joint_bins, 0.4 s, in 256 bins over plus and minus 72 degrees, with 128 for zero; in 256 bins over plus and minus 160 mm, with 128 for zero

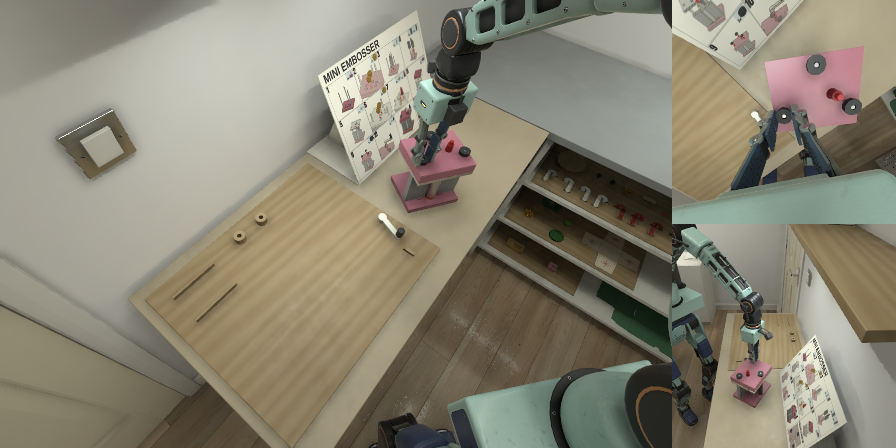R joints 3 43 9 87 -8 50 -5, 593 32 173, 1 0 -100, 24 -97 0, 24. Torso joints 431. Base. Camera 68 356 743, 54 -14 -83, -18 -98 4

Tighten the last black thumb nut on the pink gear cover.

115 128 108 128 146 128 200 0 128 128 128 128
